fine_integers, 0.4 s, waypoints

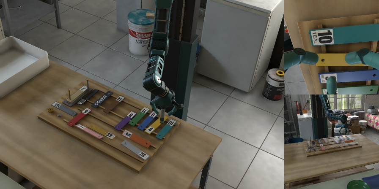R 386 174 59, 0 -1 -100, 76 -65 0, 51, tips 0 -34 138, 29 17 139, -29 17 138. Base. Camera 1652 707 1326, -69 -35 -64, -48 88 3
38613,17447,5875,28463,13200,-110,5063,0,-3367,13812,2929,1691,13869,-2888,1667,13805,0,0,0

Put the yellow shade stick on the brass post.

41532,16963,7678,28422,13333,-125,5103,0,-3383,13820,2918,1683,13868,-2931,1646,13816,0,0,-1
